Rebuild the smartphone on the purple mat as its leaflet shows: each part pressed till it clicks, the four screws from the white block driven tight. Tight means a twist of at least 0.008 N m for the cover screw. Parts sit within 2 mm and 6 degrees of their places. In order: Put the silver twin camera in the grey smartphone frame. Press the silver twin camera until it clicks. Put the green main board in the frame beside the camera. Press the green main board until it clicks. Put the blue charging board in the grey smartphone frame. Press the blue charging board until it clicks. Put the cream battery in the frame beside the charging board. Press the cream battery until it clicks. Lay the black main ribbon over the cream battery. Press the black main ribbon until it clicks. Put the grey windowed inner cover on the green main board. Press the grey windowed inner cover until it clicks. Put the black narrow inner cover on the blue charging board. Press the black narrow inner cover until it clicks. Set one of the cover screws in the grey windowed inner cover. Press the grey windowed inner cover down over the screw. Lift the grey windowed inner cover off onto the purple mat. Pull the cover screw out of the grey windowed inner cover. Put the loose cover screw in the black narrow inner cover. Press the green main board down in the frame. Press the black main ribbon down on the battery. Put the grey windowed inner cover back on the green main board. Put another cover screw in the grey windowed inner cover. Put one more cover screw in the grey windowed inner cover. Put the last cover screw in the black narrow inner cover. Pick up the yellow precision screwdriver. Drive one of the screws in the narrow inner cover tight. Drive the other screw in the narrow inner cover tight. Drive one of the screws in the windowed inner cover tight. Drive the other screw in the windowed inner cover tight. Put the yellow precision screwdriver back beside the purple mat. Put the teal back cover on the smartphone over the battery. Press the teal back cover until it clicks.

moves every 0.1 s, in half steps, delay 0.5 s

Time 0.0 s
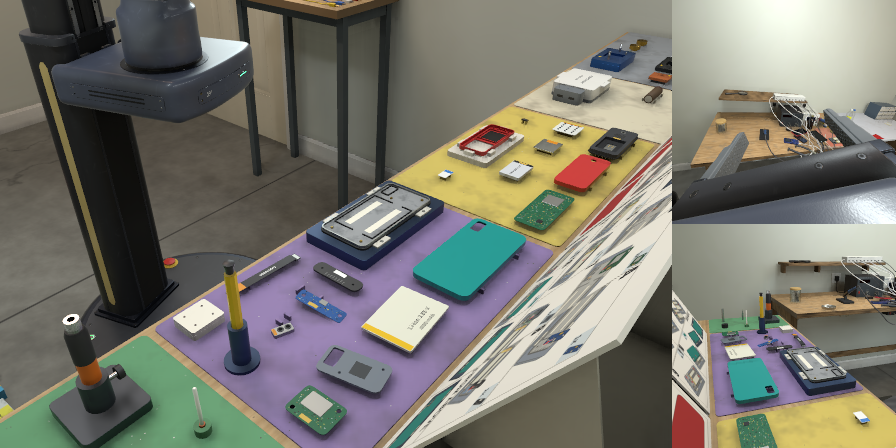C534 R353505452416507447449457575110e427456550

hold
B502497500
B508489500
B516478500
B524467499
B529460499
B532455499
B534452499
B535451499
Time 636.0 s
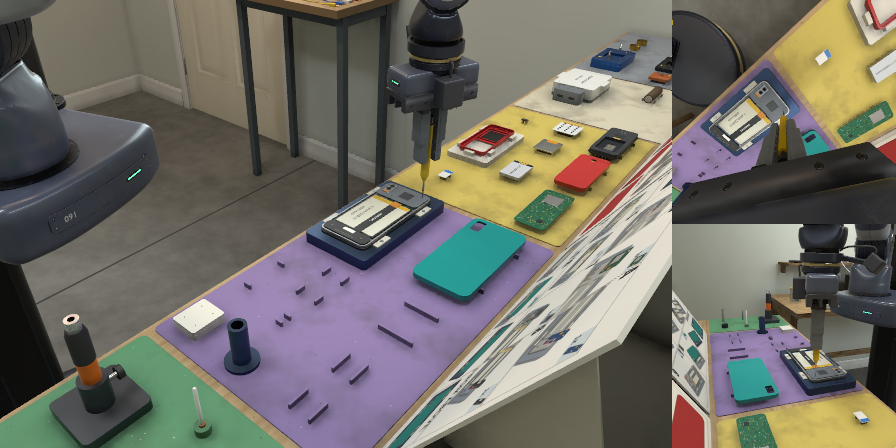C534 R530591430500600499593500537011e462482424

R496502501500606500500
R496502501500568500500
R497502499500524500500
R497502499
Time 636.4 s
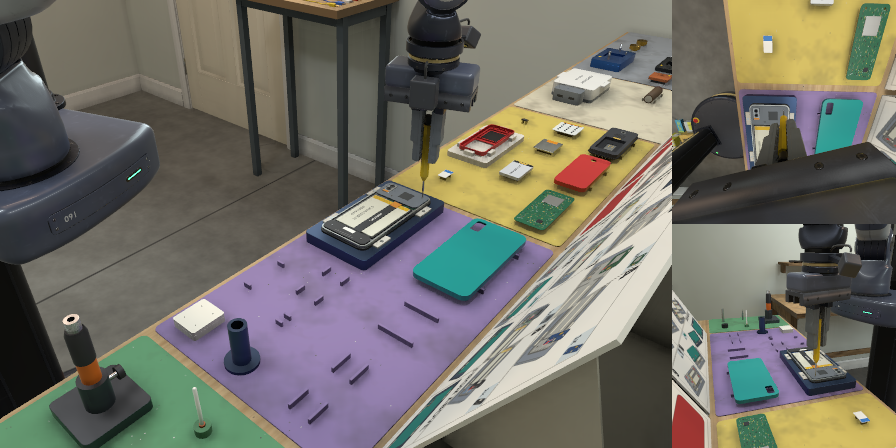C534 R530591430500600500588500452011e462482424

hold
hold
hold
hold
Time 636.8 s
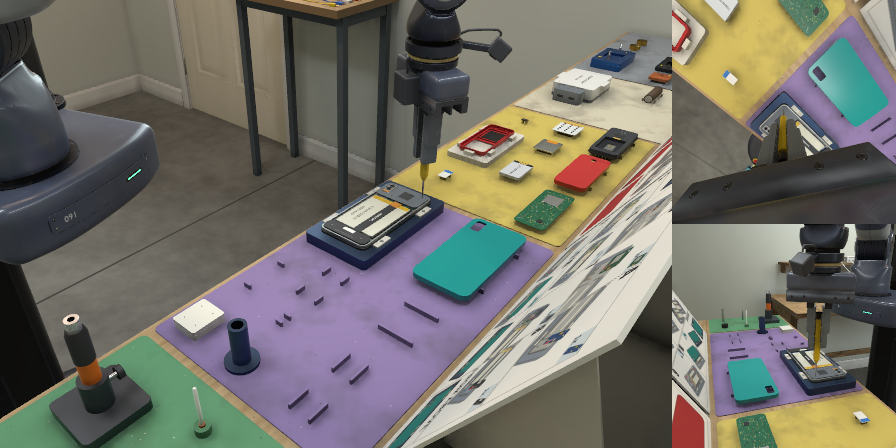C534 R530591430500600500535500406011e462482424

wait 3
R497498499
R497496499500492500500
R497496499500450500500
R499496498500408500500
R499496498500390500500
R499498496500384500500
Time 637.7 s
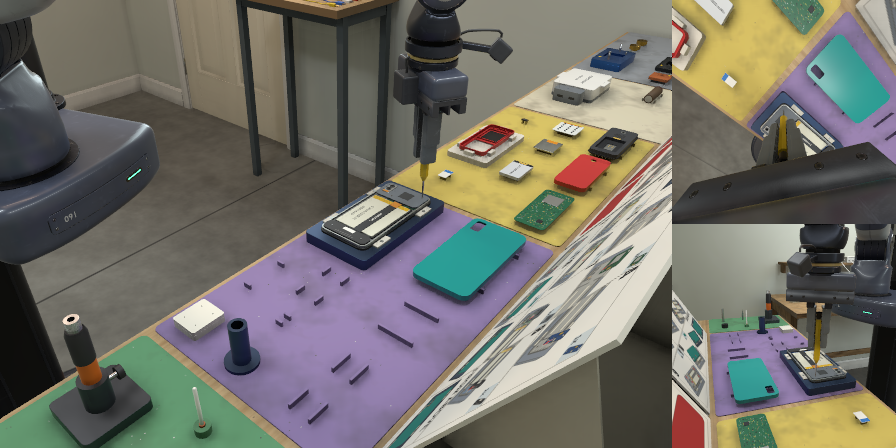C534 R530591430500600500532500405011e462482424

R499498496500386500500
R499498498500384500500
R500498500500386500500
R500498500501386502500
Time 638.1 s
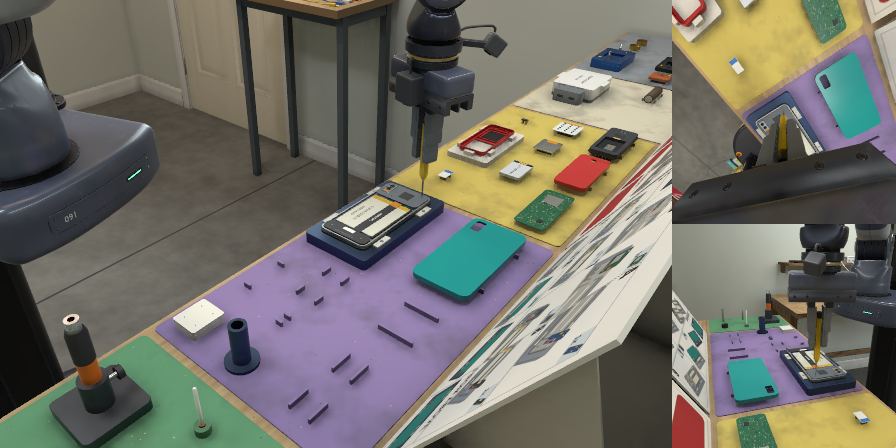C534 R530590430500600500564500423011e462482424

R500498500501386502500
R500498500500386500500
R500498500500386500500
R500498500500384500500
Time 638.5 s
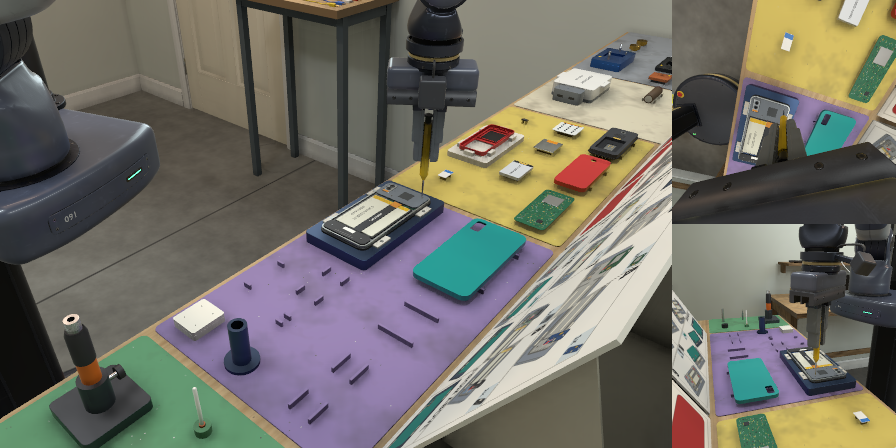C534 R530590430500600500600500501011e462482424

R498498501500384500500
R498498501500392500500
R498498501500436500500
R497498499500476500500
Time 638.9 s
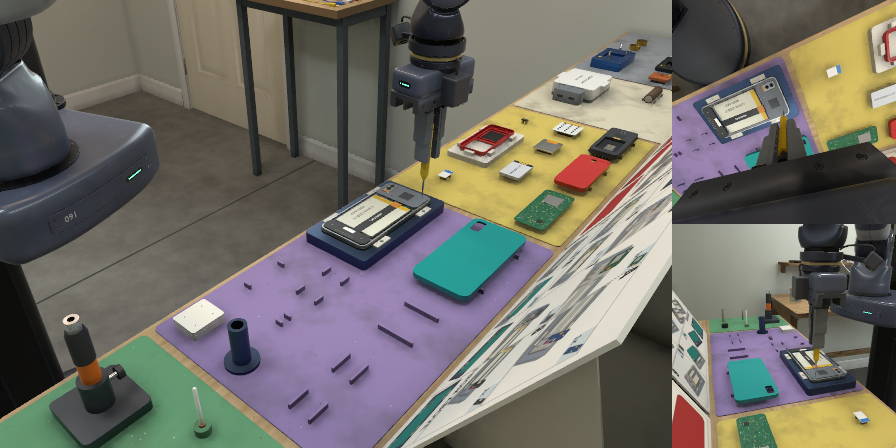C534 R531590430500600500564500577011e462482424

R497498499
hold
hold
R497500499
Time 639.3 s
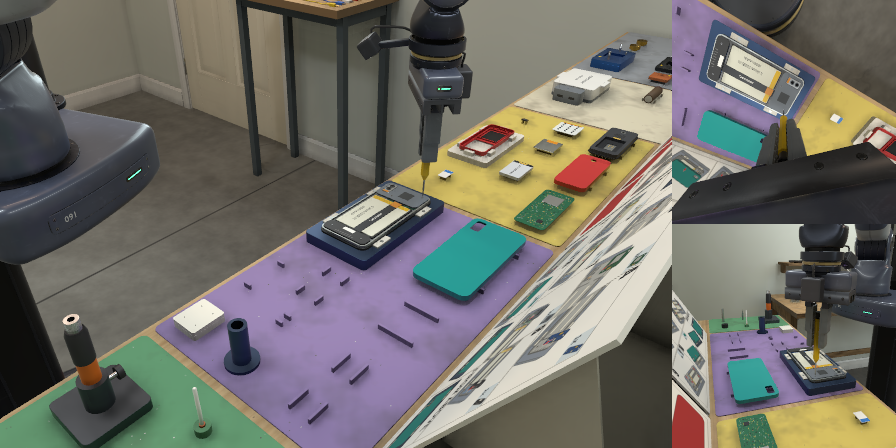C534 R531590431500600500483500599011e462482425

R497502499
R497502499
hold
hold
R497500499500548500500
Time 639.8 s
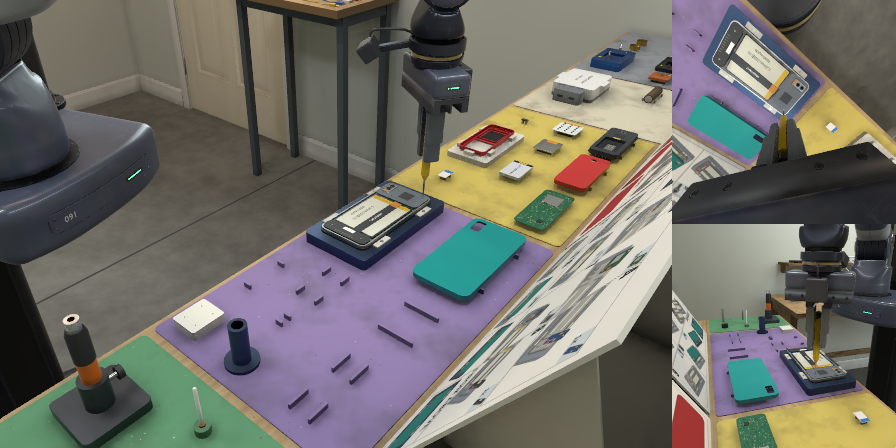C534 R531590431500600500473500596011e462483425

R497502497500598500500
R497502497500616500500
R497502497502616499500
R495502497501616497500
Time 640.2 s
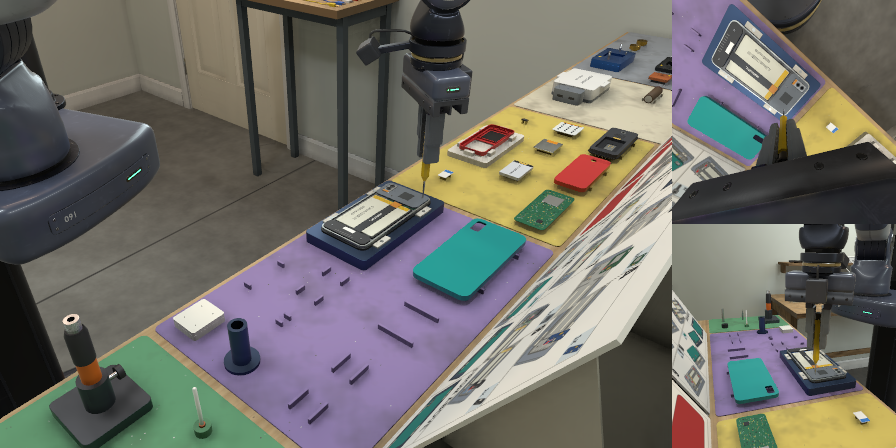C534 R531591431500600500473500596011e462483425

R495502497500616500500
R495502497500614500500
R495502497500614500500
R496502499500616500500
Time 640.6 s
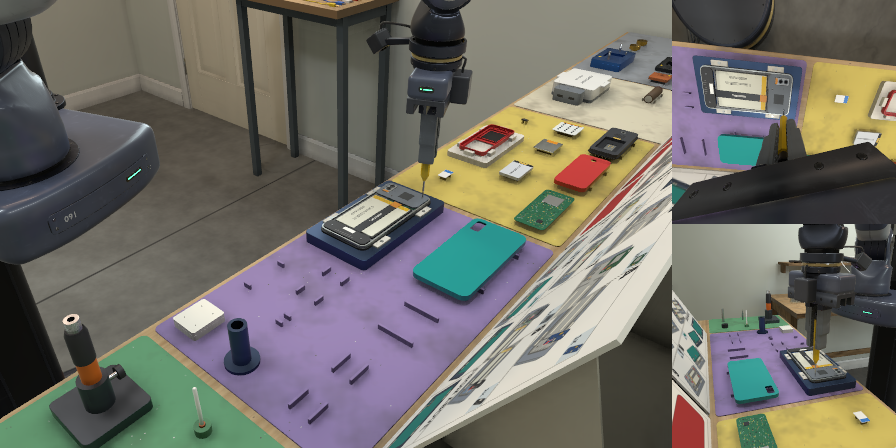C534 R531591430499600500541501591011e462483424

R496502499500614500500
R496502501500616500500
R496502501500614500500
R496502501500616500500
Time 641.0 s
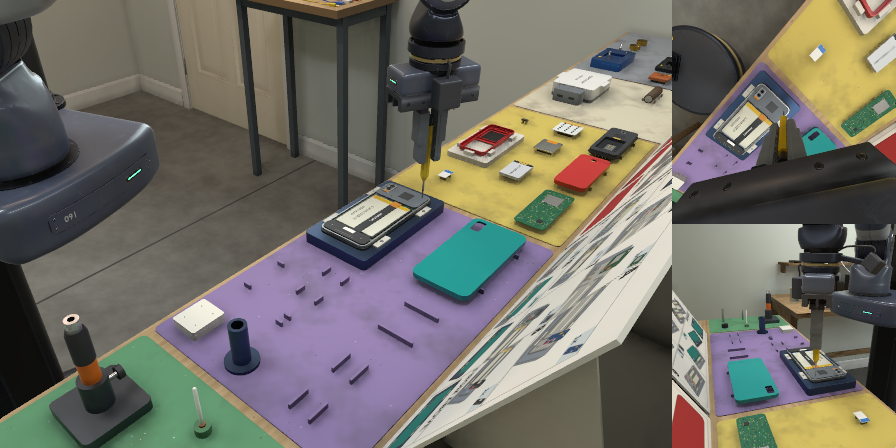C534 R530591430500600500597500526011e462482424

R496502501499608498500
R498502501499566498500
R497502499500524500500
hold
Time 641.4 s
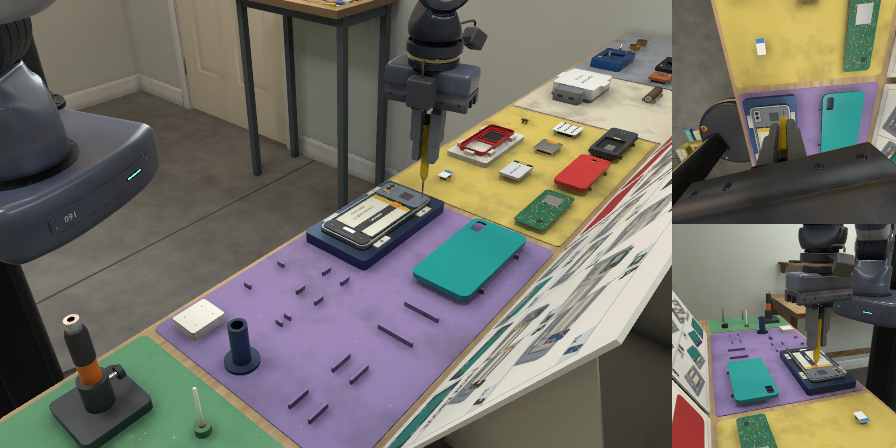C534 R530591430500600500582500443011e462482424

hold
hold
hold
hold
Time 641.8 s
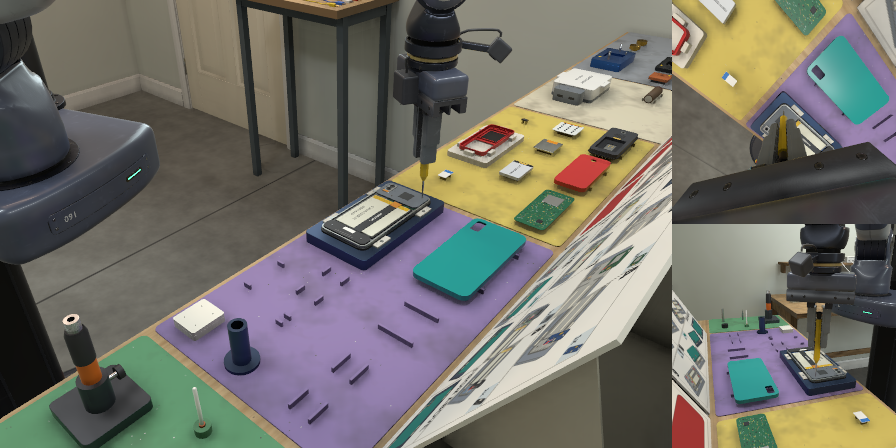C534 R530591431500600500533500406011e462482424

hold
hold
hold
R497496499
R497492499
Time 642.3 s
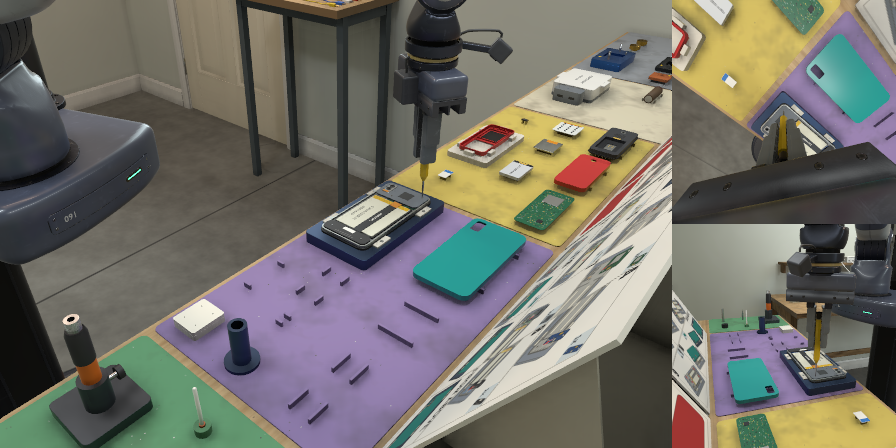C534 R530591430500600500532500405011e462482424

R498486501
R497482499
R493482492500494500500
R486484484500484500500
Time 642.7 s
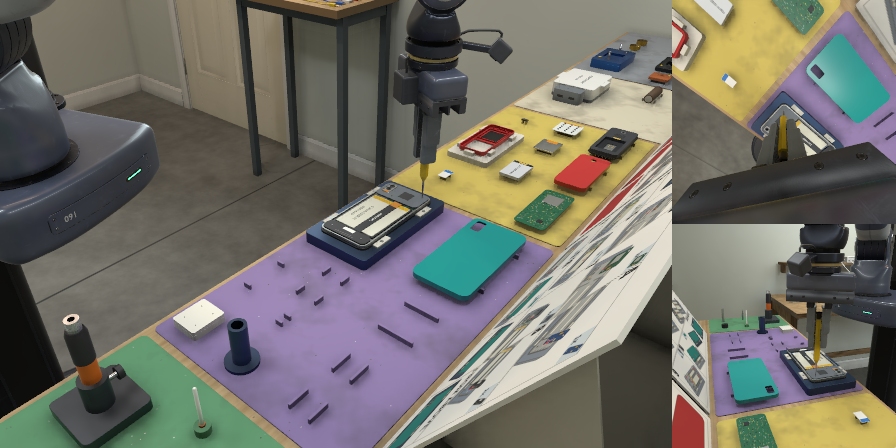C534 R530591430500600500532500405011e462482424

R470482461500468500500
R455482439500450500500
R441482423502436499500
R434484414500428500500
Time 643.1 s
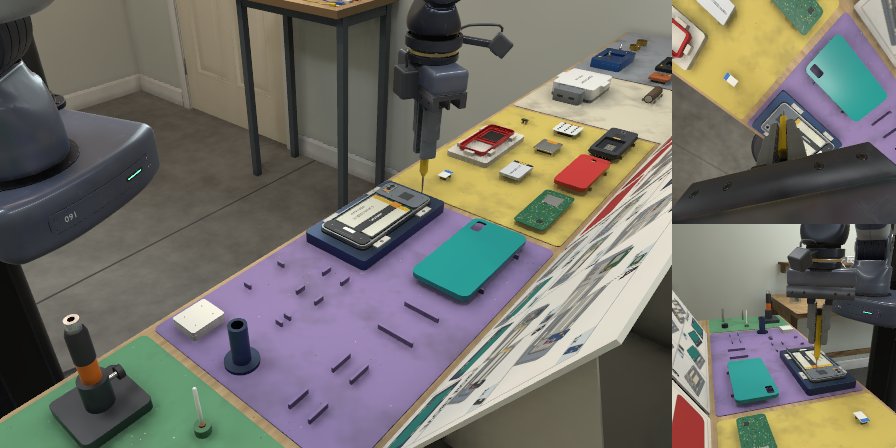C534 R530589431500600500532500405011e461481424

R430486409500426500500
R430488409501426502500
R431488411499426503500
R431488411498426501500
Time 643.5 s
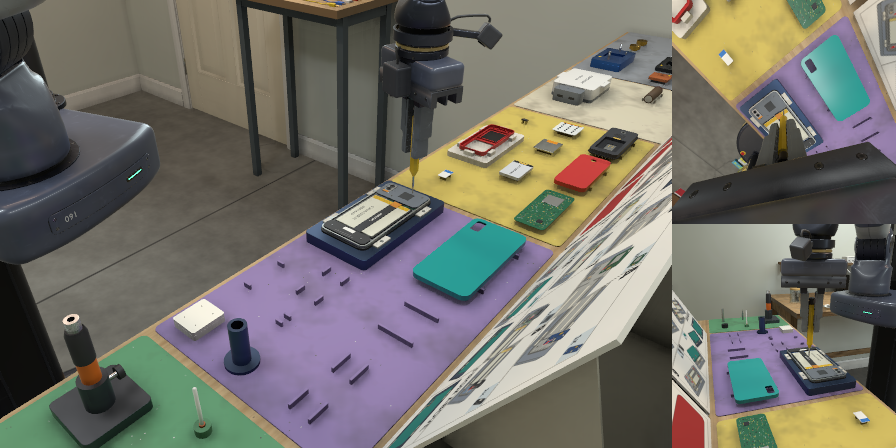C534 R524585422500600500554500416011e456476420

R431490411498428501500
R433490413498428501500
R434490414500428500500
R434492414500430500500
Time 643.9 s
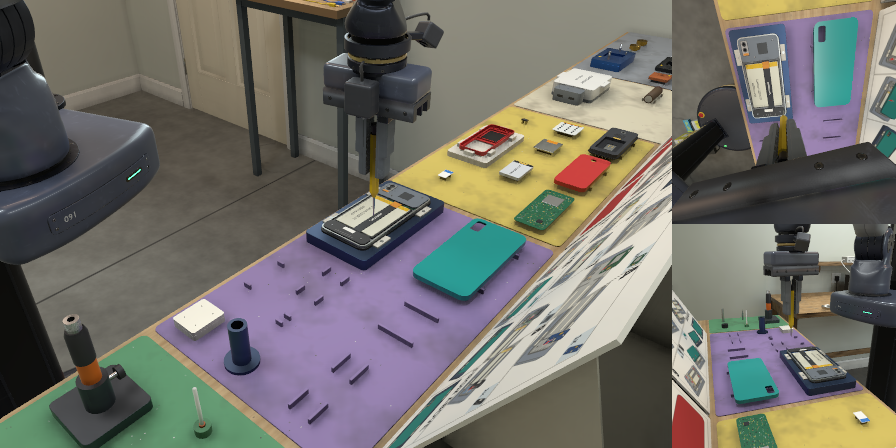C534 R510582403500600501590500457011e446468411

R436494416498430501500
R441496423499432503500
R449500435499442503500
R463506451498456501500
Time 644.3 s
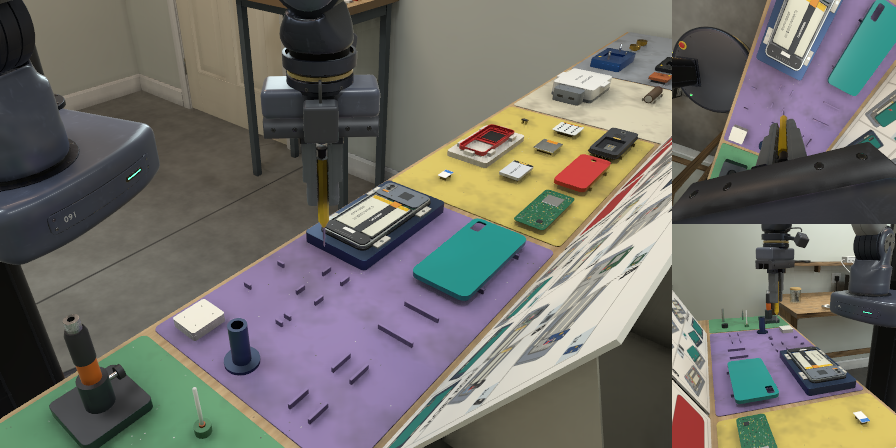C534 R495580383500600500599500511011e436464404

R478510471498474501500
R492512488500490500500
hold
hold
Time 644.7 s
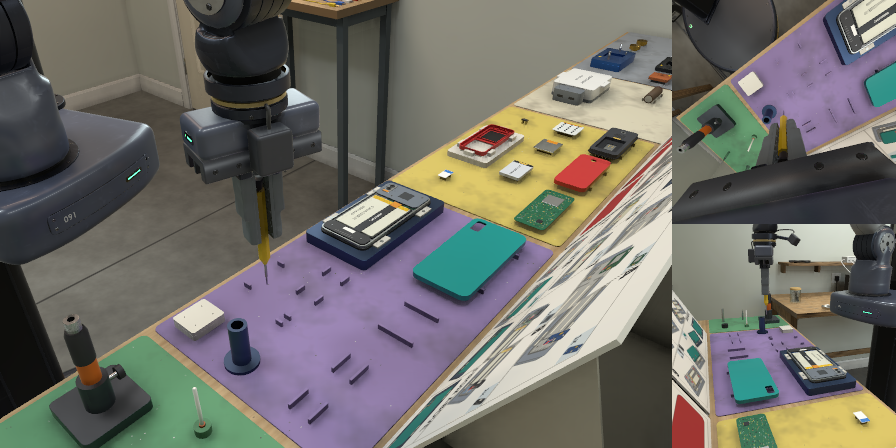C534 R481579365500600500580500560011e429462397

hold
hold
R498500501
hold
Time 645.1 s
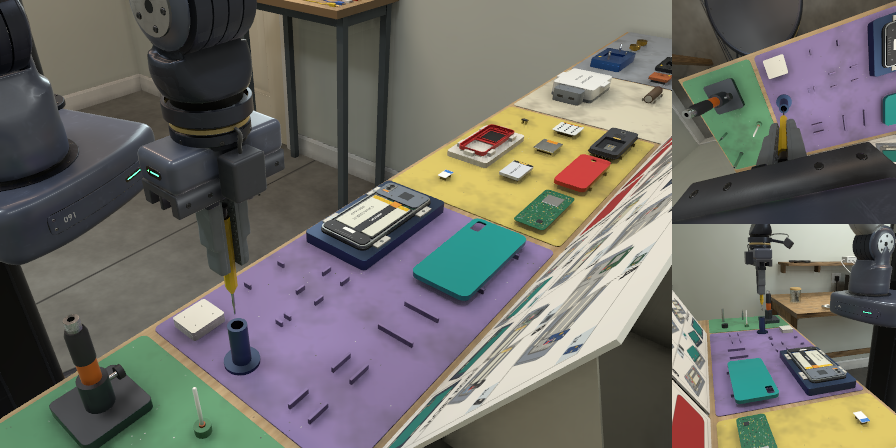C534 R476581358500600500565500576011e428462393

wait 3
R498502501
R498508501
R500516500
R500520500
R498524501
R498528501
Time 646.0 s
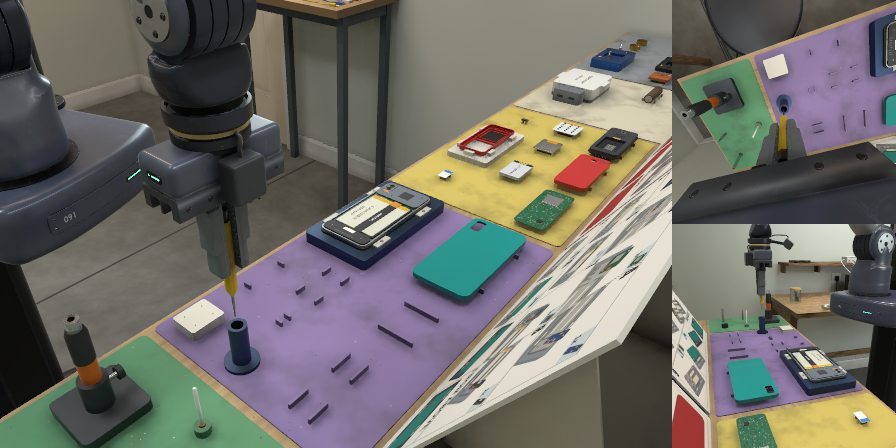C534 R476581358500600500565500576011e428463393

R498528501
R500524500
R500516500
R500510500
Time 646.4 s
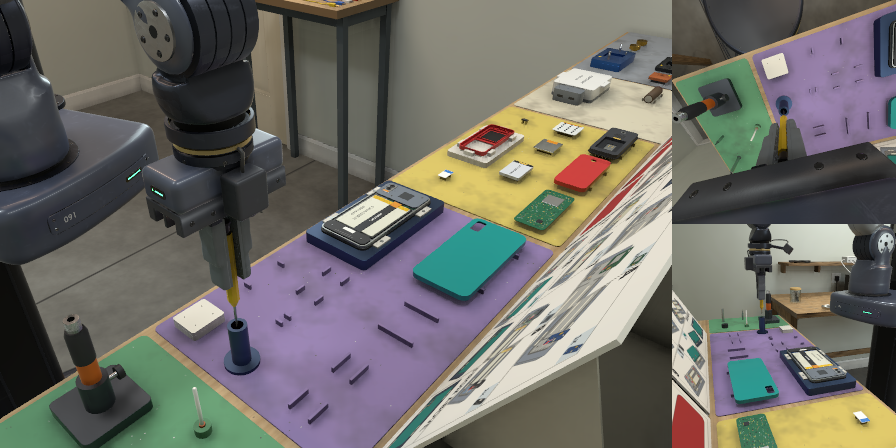C534 R476585358500600500565500576011e430464392

R498504501
hold
hold
R498502501
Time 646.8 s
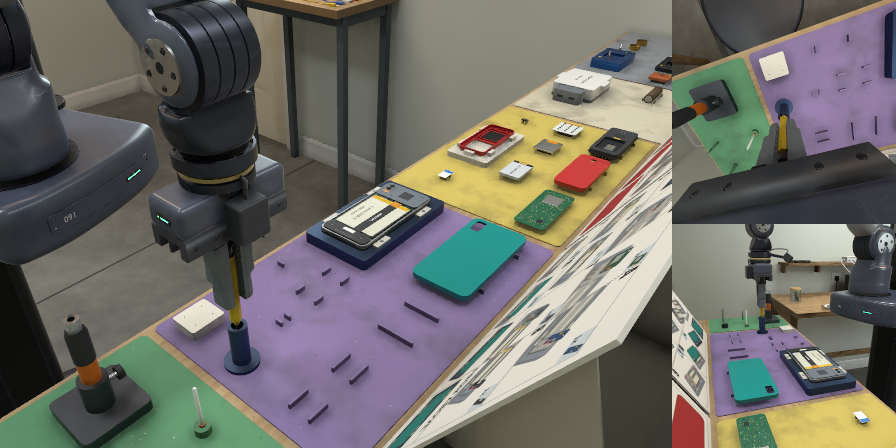C534 R476591358500600500565500576011e433466389

R498506501
hold
hold
R500502500
R500506500
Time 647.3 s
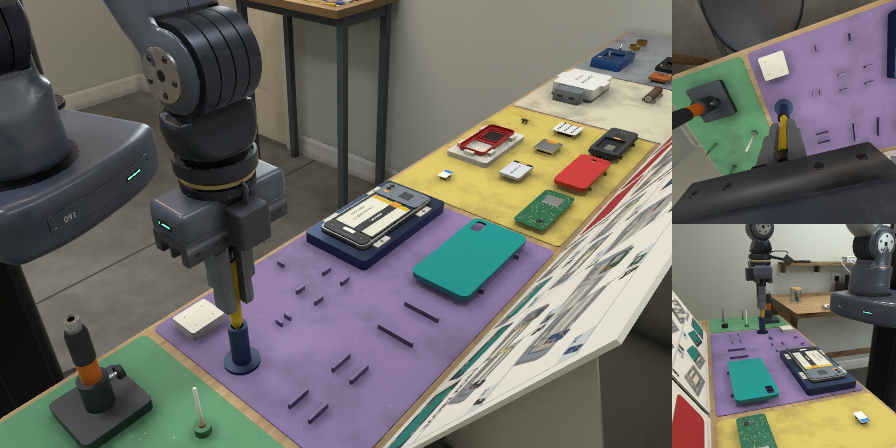C534 R476592358500600500565500576011e434467389

R500510500
R500500500
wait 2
R498498501
hold
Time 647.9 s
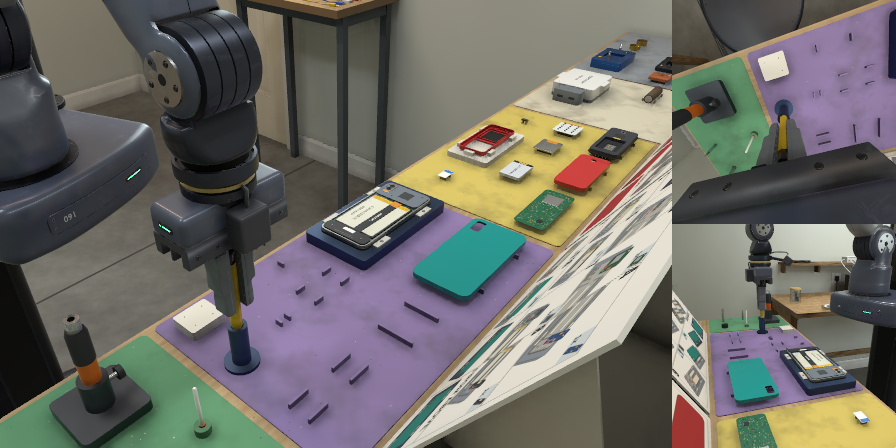C534 R476593358500600500565500576011e435467388

hold
hold
R498500501
R498502501
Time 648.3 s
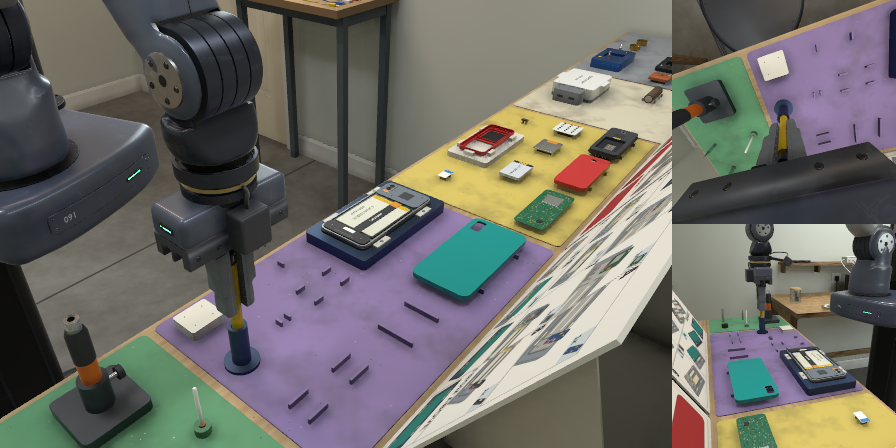C534 R476593358500600500565500576011e435467388

R498504501
R500502500500498500500
R500502500
hold
R498502501
hold
R498502501
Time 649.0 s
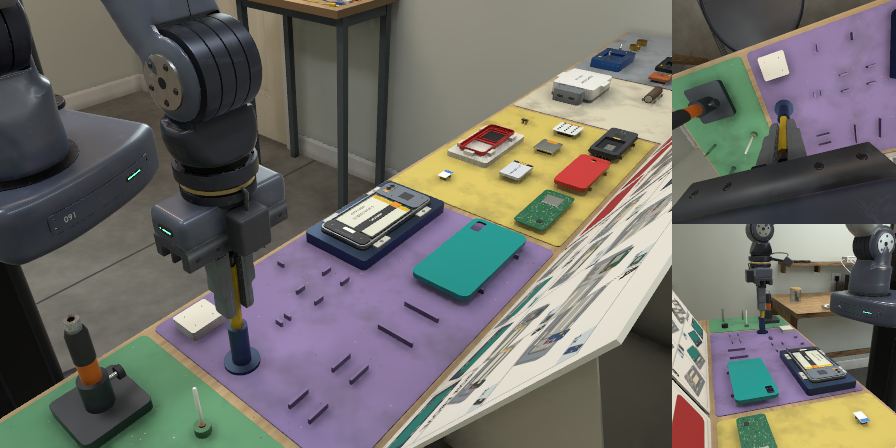C534 R476594358500600500565500576011e435468388

hold
R498502501
R498502501
R500502500
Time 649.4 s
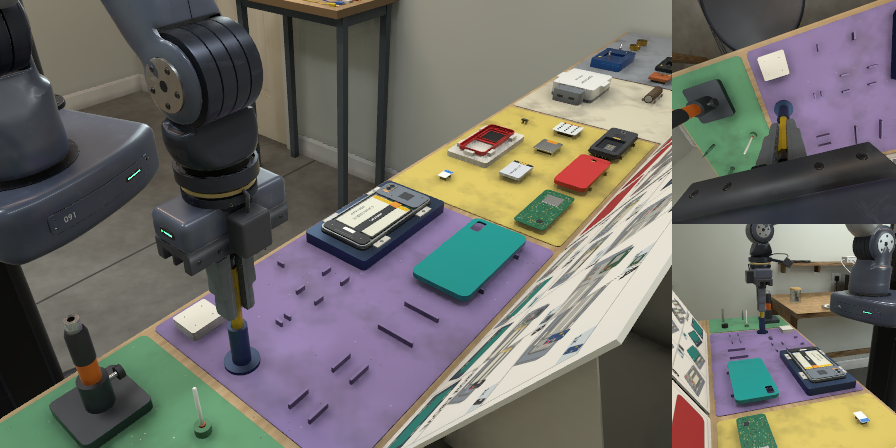C534 R476594358500600500564500577011e435468388

R500502500
R498502501
R498502501
R498502501
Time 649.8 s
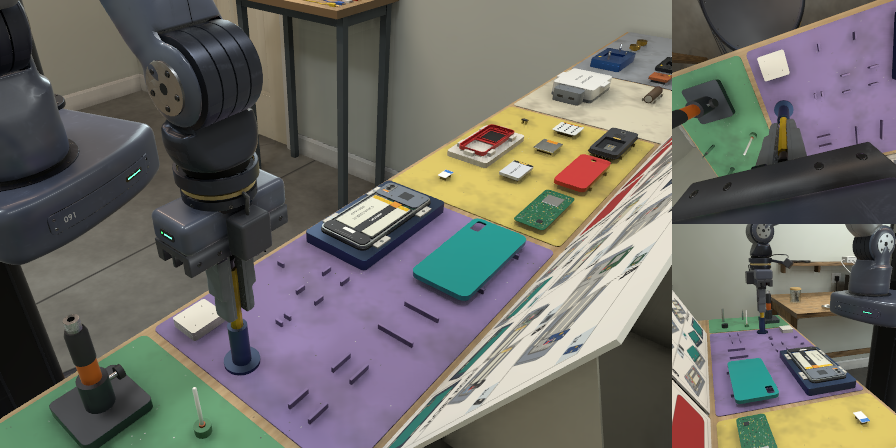C534 R476595358500600500564500577011e435468388

R498502501
R498502501
R498502501
R500502500
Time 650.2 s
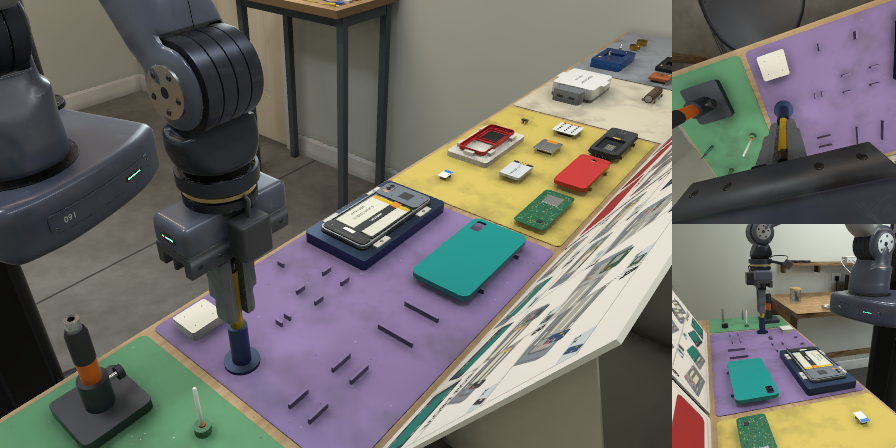C534 R476595358500600500564500577011e436468388

hold
hold
R498502501
hold
R500502500
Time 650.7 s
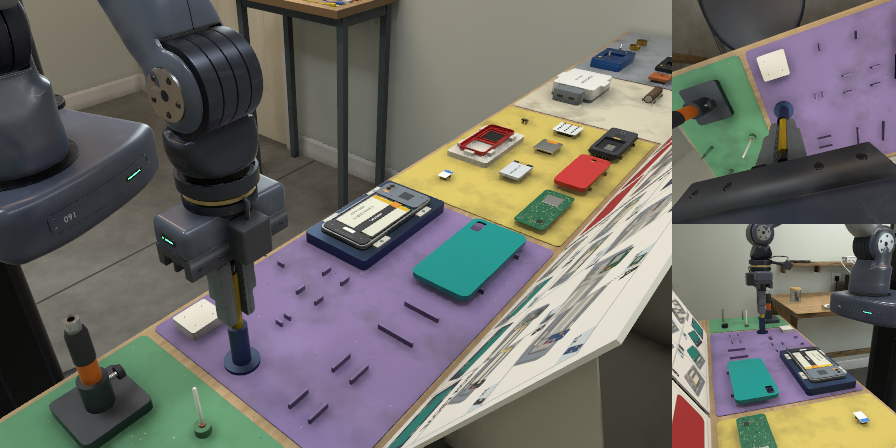C534 R476596358500600500564500577011e436469387

hold
R499502498
R497502499
R496502499
R496502501
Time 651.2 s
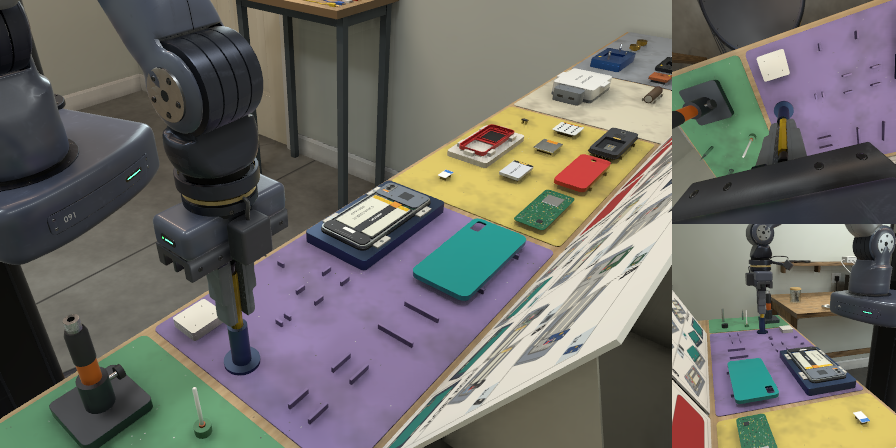C534 R476596358500600500564500577011e436469387

R497502503
hold
R499502504
hold
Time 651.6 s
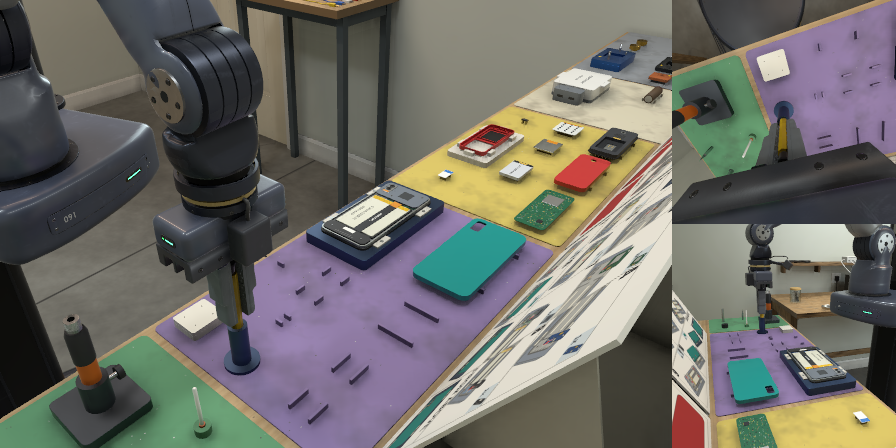C534 R476596358500600500564500577011e436469387

R501502504
R503502503
R503502501
R503502501
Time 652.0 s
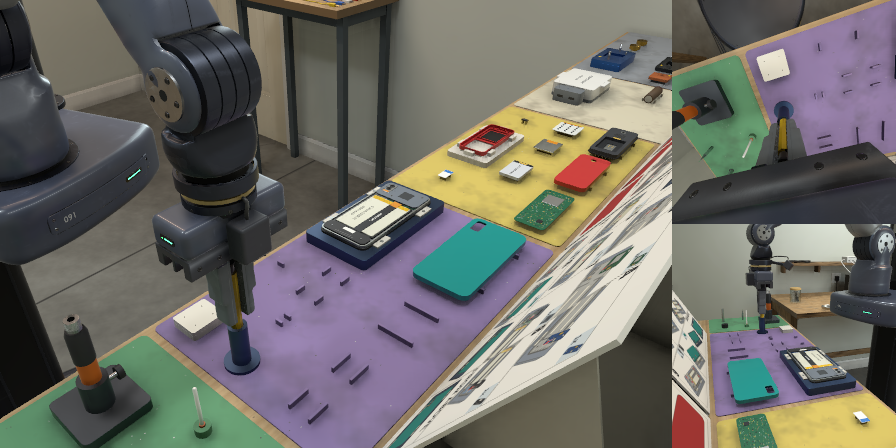C534 R476596358500600499564500577011e436469387

R502502499
R504502499
R501502497
R499502496
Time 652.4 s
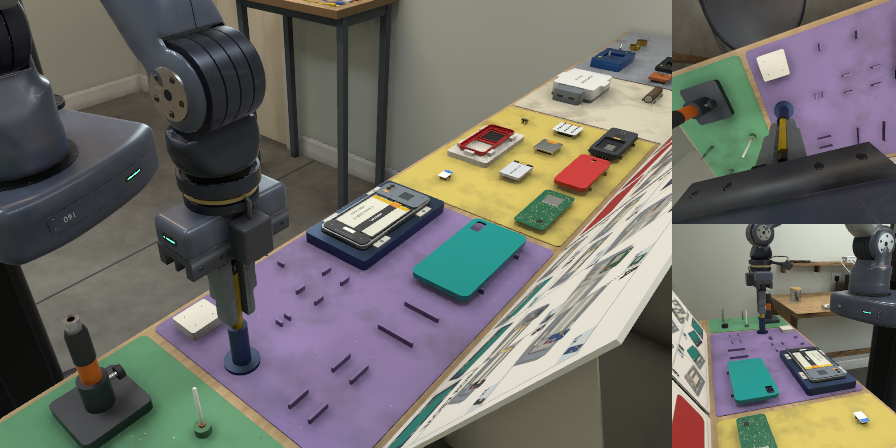C534 R476596358499600499564501577011e436469387

hold
R499500496
R497500497
R495502497
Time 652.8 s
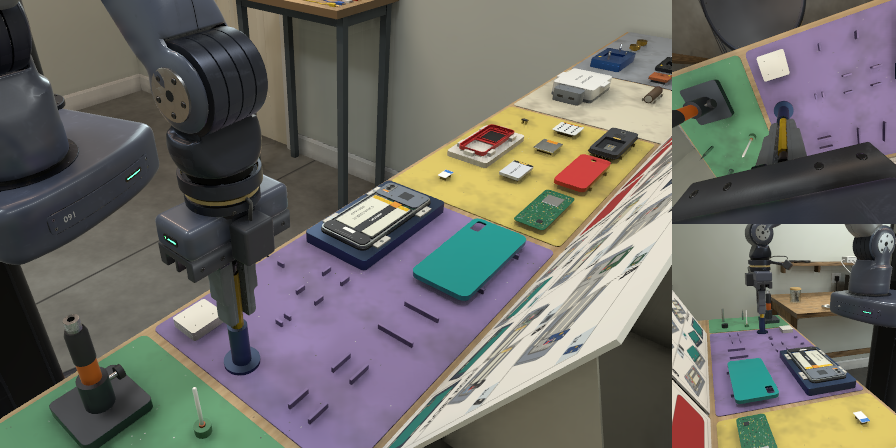C534 R476596358499600500564501577011e437469387

R494502500
hold
R492502503
hold
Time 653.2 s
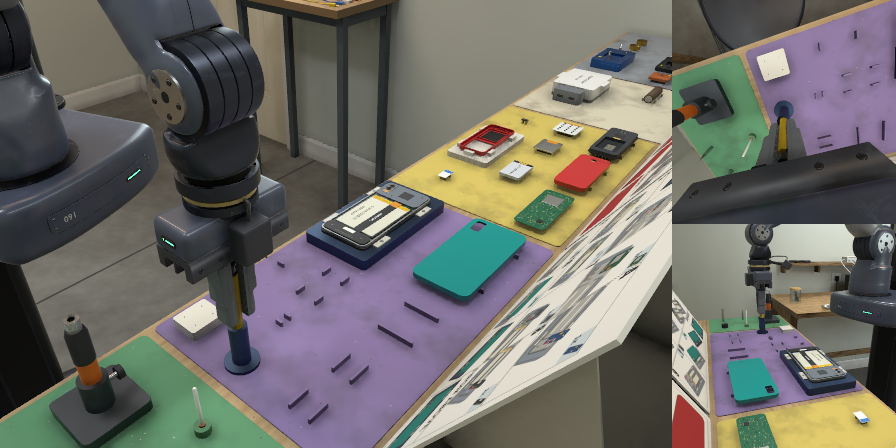C534 R476596358500600500564500577011e436469387

R496502506
hold
R496502506
R497502503
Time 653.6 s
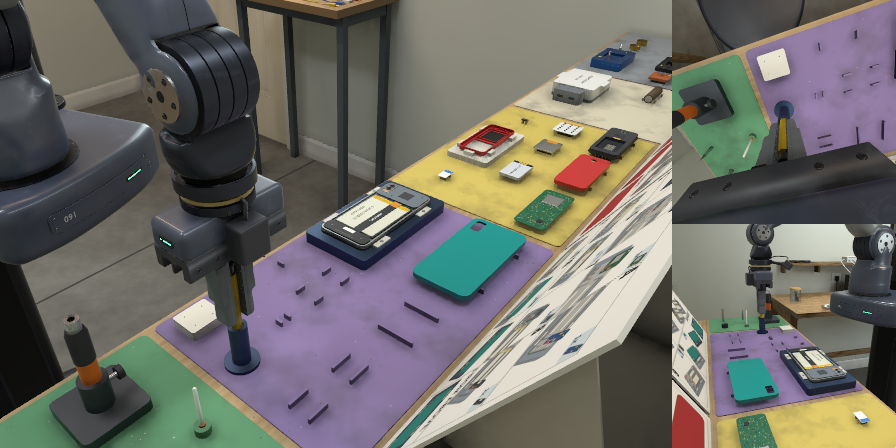C534 R476596358501600500564500577011e436469387

hold
R499502503
R498504501
R499502503
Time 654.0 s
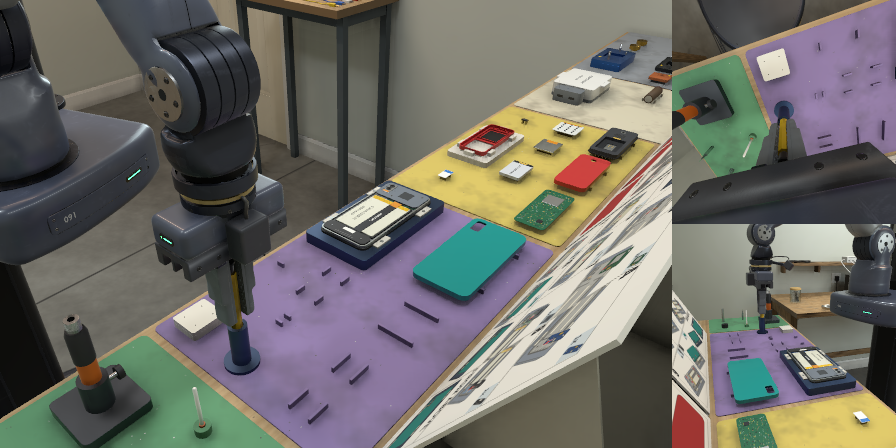C534 R476596358501600499564501576011e436468388

hold
R501502504
hold
R503502501
R504502501
